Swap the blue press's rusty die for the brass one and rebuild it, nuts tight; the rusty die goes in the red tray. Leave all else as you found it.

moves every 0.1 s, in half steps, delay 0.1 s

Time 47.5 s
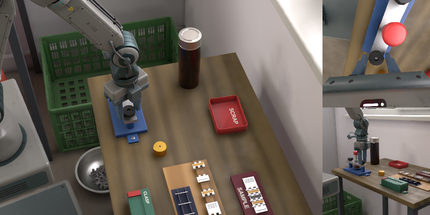C549 R477776484500600500585500552045e424648470

R500500500500620500500
R500502500500620500500
R500502500500620500500
R500500500500620500500
R500500500500618500500
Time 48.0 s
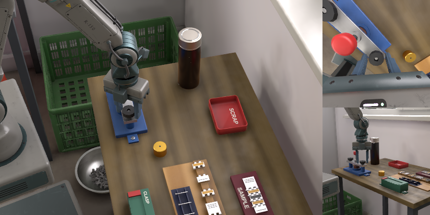C549 R477776484500600500584500446045e422649476

R500500500500618500460
R500500500500588500460
R500500500500542500461
hold
hold
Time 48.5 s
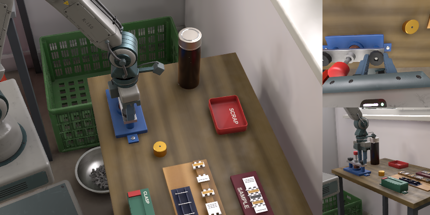C549 R477776484500600500526500403034e421649480

R500500500500468500500
R500500500500420500500
R500500500500390500500
R500500500500380500500
R500500500500380500500
